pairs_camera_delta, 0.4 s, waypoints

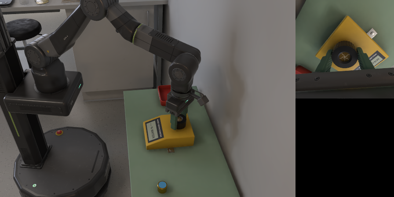R 111 81 1064, 0 77 63, -61 51 -61, 53. Camera 1648, 0 -77 -63

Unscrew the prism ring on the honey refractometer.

rotation rx=-0.2 ry=-42.5 rz=-34.9 grip=-10
